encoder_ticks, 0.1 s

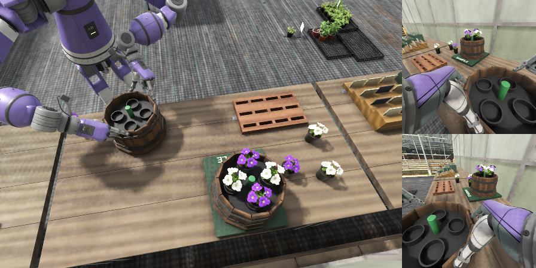R joints 69 64 -69 91 108 -41 -1, 493 -226 164, -17 49 -85, 94 33 0, 72, tips 15 -13 123, 15 104 124, 6 44 74, -10 40 66. L joints 79 30 -93 123 17 -81 128, 427 -37 165, 17 -48 -86, -94 -33 1, 74, tips 14 14 122, 15 -106 123, 6 -44 74, -10 -40 66. Torso joints 512. Base. Camera 1052 -286 838, -37 35 -86, 72 69 -3
2832,2779,1266,3079,3277,1581,2032,72,15,-13,123,15,104,124,6,44,74,-10,40,66,2947,2388,987,3447,2245,1123,3508,74,14,14,122,15,-106,123,6,-44,74,-10,-40,66,512,0,0,2048

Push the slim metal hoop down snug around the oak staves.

2815,2768,1266,3066,3279,1592,2016,71,15,-12,123,15,106,124,6,44,74,-10,40,66,2930,2382,979,3428,2224,1135,3510,61,15,12,123,15,-106,124,6,-44,74,-10,-40,66,511,0,0,2048
